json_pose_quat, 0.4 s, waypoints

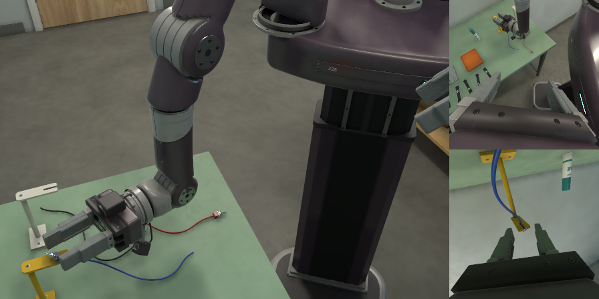R 496 -456 1036, 84 -54 5, 54 84 1, 44. L 274 41 1248, 9 -68 -73, -97 10 -20, 94. Camera 864 -91 1638, -72 -20 -66, -26 97 0
{"right": {"position": [0.496, -0.456, 1.036], "rotation": [0.696, 0.201, 0.660, -0.201], "gripper": 0.044}, "left": {"position": [0.274, 0.041, 1.248], "rotation": [0.197, 0.597, -0.714, 0.308], "gripper": 0.094}}

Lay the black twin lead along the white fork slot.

{"right": {"position": [0.485, -0.450, 1.035], "rotation": [0.688, 0.199, 0.670, -0.194]}, "left": {"rotation": [0.197, 0.597, -0.714, 0.309]}}
